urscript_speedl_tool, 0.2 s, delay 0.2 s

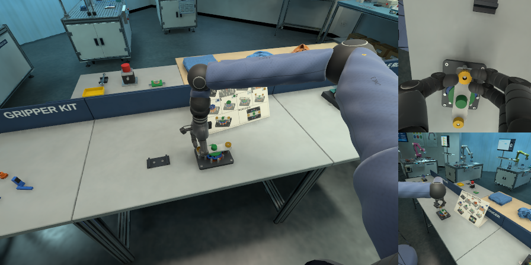R 2 676 581, 0 100 0, -29 0 96, 19, tips 0 -23 159, 15 19 161, -15 18 160. Base. Head -13 44. Camera 755, 0 70 71, 100 0 0

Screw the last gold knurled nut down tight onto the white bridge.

speedl(in_tool([0.000, 0.000, 0.000, 0.02, 0.02, -1.73]), a=5)
rq_move(209)
set_thumb([0.000, -0.005, 0.000])
set_index([0.000, 0.006, 0.000])
set_middle([0.000, 0.015, 0.001])
set_base([0.000, 0.000, 0.00])
set_head([0.00, 0.00])
